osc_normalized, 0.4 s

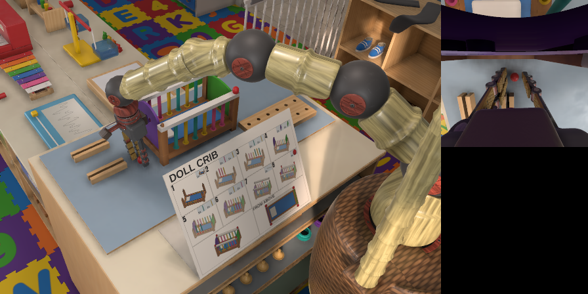R 695 373 33, 2 -13 -99, -99 -13 -1, 37. Base. Camera -225 736 1037, 58 -42 -70, -55 -84 5

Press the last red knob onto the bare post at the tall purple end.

[0.000, 0.000, 0.000, 0.000, 0.000, 0.000, 1.00, 0.000, 0.000, 0.000]
